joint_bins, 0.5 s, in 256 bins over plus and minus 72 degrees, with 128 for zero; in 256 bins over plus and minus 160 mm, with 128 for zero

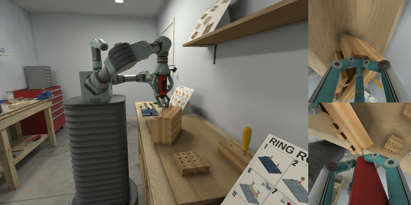R joints 132 58 -107 106 -109 128 -82, 412 -334 339, -2 1 -100, -12 -99 -1, 31, tips 0 -16 143, 28 5 142, -21 16 145. L joints 92 10 -89 106 -143 90 96, 506 -107 183, 42 -32 -85, 87 43 26, 0, tips 0 6 141, 5 -2 139, -4 -2 141. Torso joints 405. Base. Camera 221 -1138 462, 18 96 -22, 98 -18 -1

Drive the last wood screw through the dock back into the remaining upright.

126 128 128 128 128 126 128 30 128 128 128 128 128 128 128 128 128 128 128 128 126 129 128 127 7 128 150 143 152 115 151 104 114 153 128 128 128 128
